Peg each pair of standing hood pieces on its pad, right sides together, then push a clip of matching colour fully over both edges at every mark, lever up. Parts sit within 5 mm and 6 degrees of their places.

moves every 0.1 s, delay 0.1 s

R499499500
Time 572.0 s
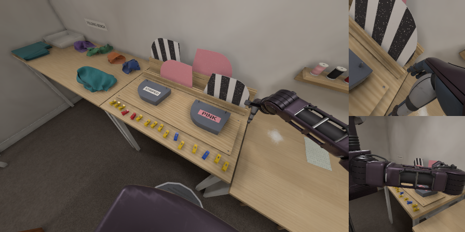C553 R592610336500600500544500590081t513490603i518589604m503590605r489590602l476588586e608563252 E527553

E490500
E465500
E431500
E400500
E383500
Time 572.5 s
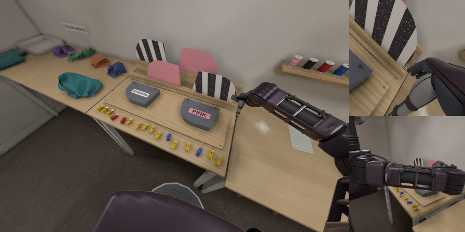C553 R567610353500600500524500597081t513490603i518589604m503590605r489590602l476588586e601563274 E514553

E385500
E407500
E442500
hold
hold
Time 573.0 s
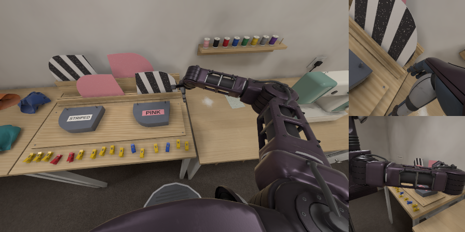C553 R508610369500600500480500598081t513490603i518589604m503590605r489590602l476588586e572563313 E489553

hold
hold
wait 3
R499495498e500496500
R499489498e501489500
R499480499e501483500
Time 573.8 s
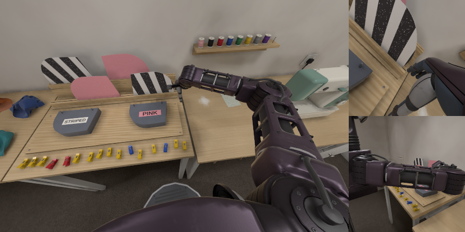C554 R506610369500600500478500598081t513490603i518589604m503590605r489590602l476588586e572563313 E488553

R500475499e501480500
R500475499e501479500
R499480499e500481500
R499481499e500481500
R499481499e500481500
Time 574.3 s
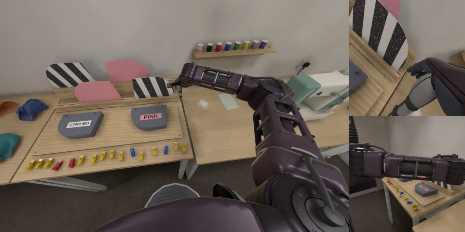C553 R506608369500600500478500598081t513490603i518589604m503590605r489590602l476588586e572562314 E488553

R499480499e501482499
R499479499e500480499
R499477499e500477500
R499478499e501477500
R499480499e501480500
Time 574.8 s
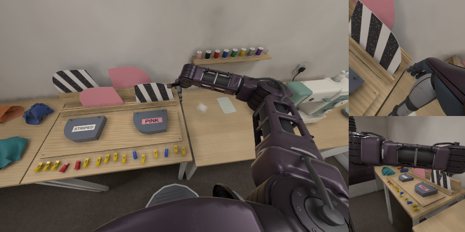C553 R506608369500600500478500598081t513490603i518589604m503590605r489590602l476588586e572562314 E488553

R500482499e501483499
R500479499e501480499
R500478498e500478499
R499482498e500478500
R499490499
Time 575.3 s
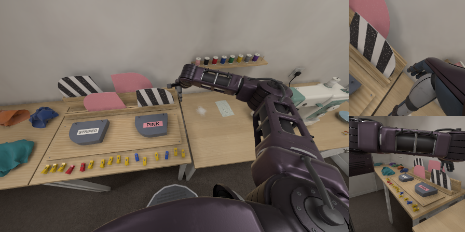C553 R506609369500600500478500598081t513490603i518589604m503590605r489590602l476588586e572563313 E488553

hold
R499499499
hold
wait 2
Rr500497501
Ri501500500m501500500r500480500l501490505
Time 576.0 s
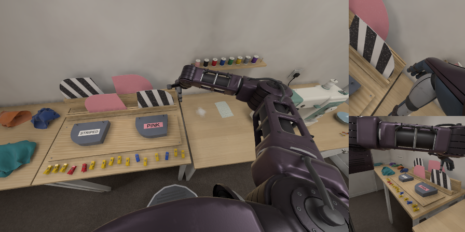C553 R506610369500600500478500598081t513490603i518589604m503590605r489590602l476588586e572562314 E488553

Ri502500500r501451484l504464503
Rm502500500r502450462l506447484
Rr502468457l505458461
Rr501491473l502482463
Rl501498481
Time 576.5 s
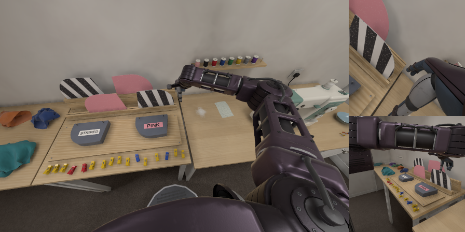C553 R506610369500600500478500598081t513490603i520589604m505590605r491533563l482531562e572562313 E488553

Rr500500498l500501494
Rr500500498l500501497 B500501500
B501506501
Rr500500498 B503516502
Rr500500498 B505527503
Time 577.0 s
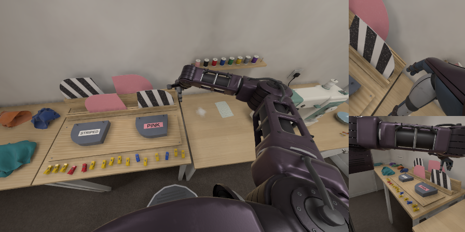C553 R506610369499600500478500598081t513489603i520589604m505590605r491533558l482533550e569562314 E488553

B507537504
B509545505
Rr500501499 B511552505
B512560506
B512565507
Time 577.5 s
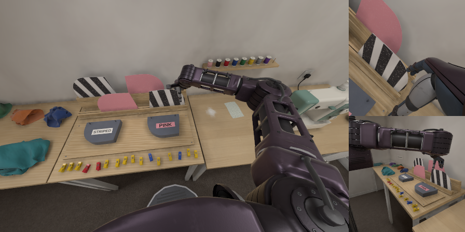C553 R506609369500600500478500598081t513489603i520589604m505590605r491534556l482533550e567562314 E488553

B512567508
B513570508
B514571507
B514570507
B513567507
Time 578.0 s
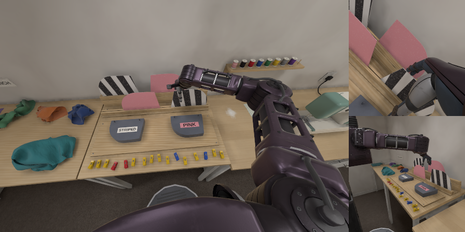C553 R506609369500600500478500598081t513489603i520589604m505590605r491534555l482533550e567562314 E488553

B511562507
B511557506
B509548506
B508540505
B506531504
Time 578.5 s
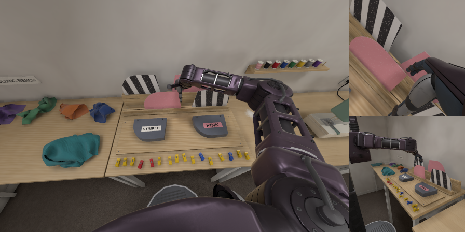C553 R507609369500600500478500598081t513489603i520589604m505590605r491534555l482533550e571562313 E488553

B504521502
B502511501
hold
hold
hold
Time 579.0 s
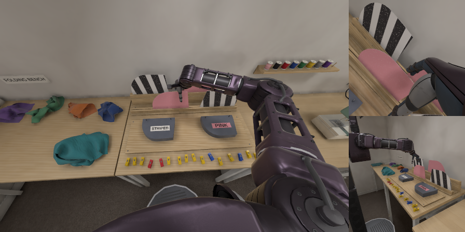C553 R507609369500600500478500598081t513489603i520589604m505590605r491534555l482533550e572562314 E488553

hold
hold
R495497501t500506501i500492501m500493500
R495495504501500500500t500512501i500485501m500488500
R501492511t500513501i500487501m500488500
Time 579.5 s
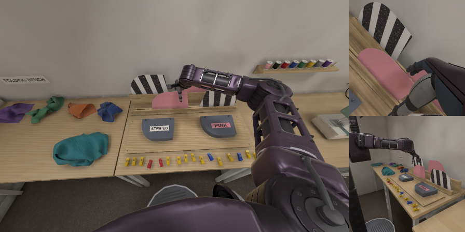C553 R506609370500600500478500598079t513493604i520584605m505586605r491534555l482533550e571562314 E488553

R509490518502501501500t500512500i500489500m500488500
R517487525502502502500t500512500i500489500m500488500
R521486530503502502500t500513500i500490500m500488500
R524484532503502501500t500508500
R524484533503503501500t500510499i500496499m500496499r500500499
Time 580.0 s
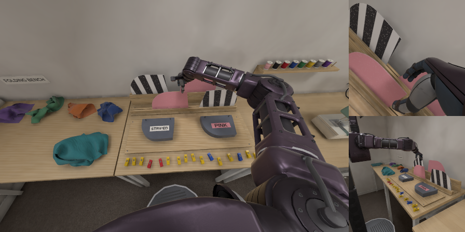C553 R512604381498600503480497598040t513513605i520565606m505566605r491534555l482533550e571560314 E488553

R525483533504503501500t500502500i500496500m500496500r501500500
R525485532504503500500t500501500i500498500m500498500r501500500
R527487532504504500500t501515497i499491499m500491498r500500499l500500499
R527489532504504500500t500501500i500499500m500499500r499500500l501500500
R528493531504504499500
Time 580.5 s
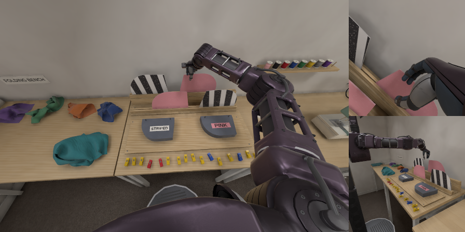C554 R525597397497600508486491599022t513524603i519557605m505558604r492534555l482533549e568558315 E488553

R528497529504504499500m500503501r500500501l500500501
R525502525504505499500
R521506520504504499500
R515507513503503499500
R510505508503502499500
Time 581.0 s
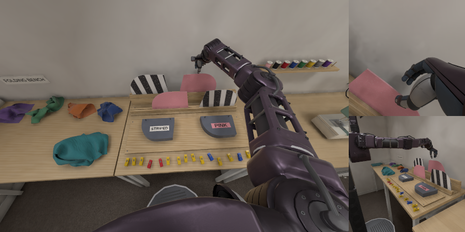C554 R537598410499599514492486599030t513518604i520560605m505561605r492534556l482533550e562558318 E488553

R505502503
hold
hold
hold
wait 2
R498498498
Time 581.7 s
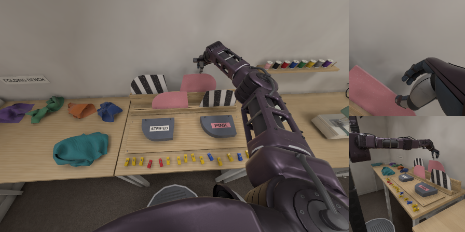C554 R539599412500599516493484599030t513518604i520560605m505561605r492534556l482533550e561559318 E488553

hold
R498498498
hold
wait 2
R500503498t500505500i500495500m500495500
R501508498
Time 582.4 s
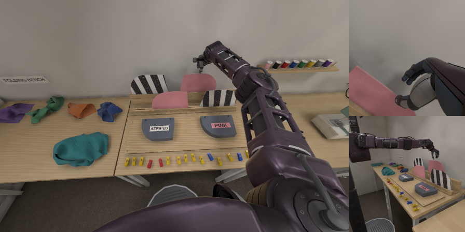C554 R539599412499599516493484598028t513519604i520559606m505560605r492534556l482533550e561559318 E488553

R501513497t500505500i500494500m500495500e502504499
R501516498t500504500i500494500m500495500e500505499
R501515498t500504500i500494500m500495500
R500514498t500504500i500494500m500495500
R499511498t500504500i500494500m500495500
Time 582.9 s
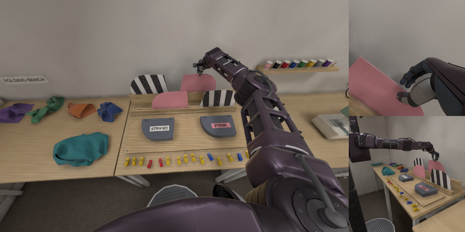C554 R540606412499599516493484599012t513526604i520549606m505551605r492534556l482533550e562562317 E488553

R499510498t500504500i500494500m500495500
Rt500504500i500494499m500495500
R499502499t500504500m500495500
R499499499t500505500m500495500
Rt501513495i498493497m499495497r500500499l500500499
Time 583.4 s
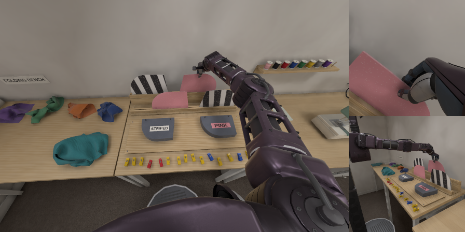C554 R539609412499599516493484599001t513531605i520544605m505544606r492534556l482533550e561563317 E488553

Rt503526487i496486494m499490493r500500497l500500498
Rt505535478i495481490m498485489l501500498
Rt505533479l501500498
R499497498t505533479i493479489m497484490r500500498l501501498
R499491498r500500498
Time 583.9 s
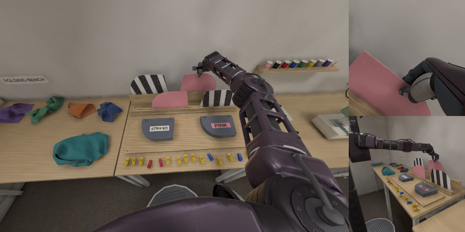C554 R539609412499599516493484599000t513534603i520543606m506544604r492534553l483533547e561563317 E488553

R499482498r500500498l500500498
R499473499
R499467499r500500498l500500498
R499460499
R499455498
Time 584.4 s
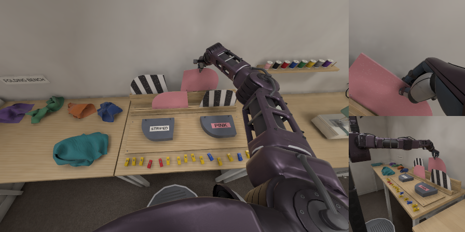C554 R540597412499599516493484599000t513534604i520542606m505543604r492534550l482534545e562557317 E488553

R499448498r500501498l500501498
R499447498
R499456498
R499468499
R499484499r499501499l500501500
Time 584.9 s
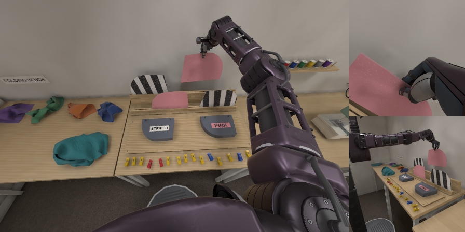C554 R540575412499599516493484599000t513534604i520542606m505543604r492535548l482535543e561547318 E488553

hold
hold
hold
R499499498
R499498497e502496500
R498497492500497497500
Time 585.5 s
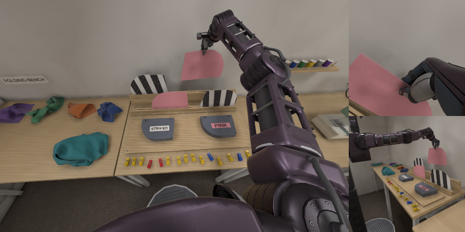C554 R540574411500599516493484599000t513534604i520542606m505543604r491536547l482536543e561546318 E488553

R497496485500492493500
R502495474500485485500
R510495465500479479500
R517499456500475475500t506533479i493479488r500501500
R520503451500473473500
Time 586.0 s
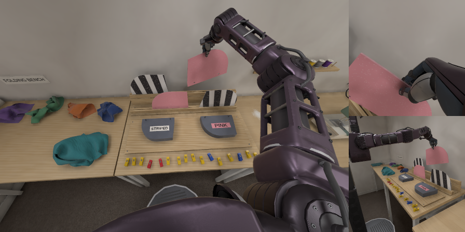C554 R543572399520596519465489593000t513534604i520542606m505543604r491536547l482536543e576545312 E488553

R520508450501473472500
R519513450501472471500e542500468
R518520452502473471500
R518526453502473471500
R517531455503473471500
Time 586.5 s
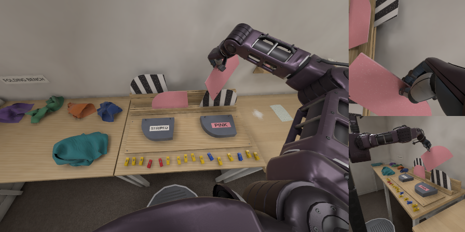C553 R554578378550578539428512569000t513534604i520542605m505543604r491536547l482536543e595546298 E488553

R516536456503473470500
R515539458503474470500
R514542460503474471500
R514543461502474471500
R514546462502474471500
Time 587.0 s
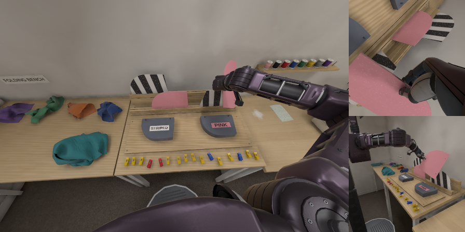C553 R562597359557547567419547535000t513534604i520542605m505543604r491536547l482536543e606552283 E488553

R513546463501474471500
R512548464500474471500
R512549464499473471500
R512549466499473471500
R513549467498473472500
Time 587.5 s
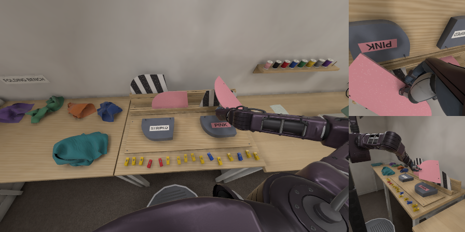C553 R568619343538522590443582504000t513534604i520542605m505543604r491536547l482536543e611557273 E488553

R512549468497474472500i493478487
R512546471497475474500e498507501
R510541476498477477500
R508534480498480481500
R506527484498484485500
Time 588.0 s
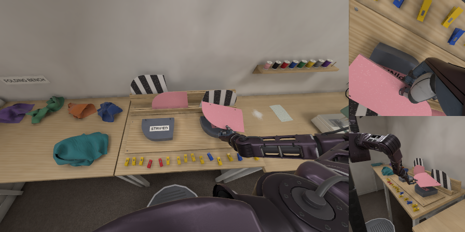C553 R572641330507516598482597486000t512533604i520542605m505543604r491536547l482536543e611561272 E488553

R504519488499488489500
R503512492499492493500
R501506496499496496500
hold
hold
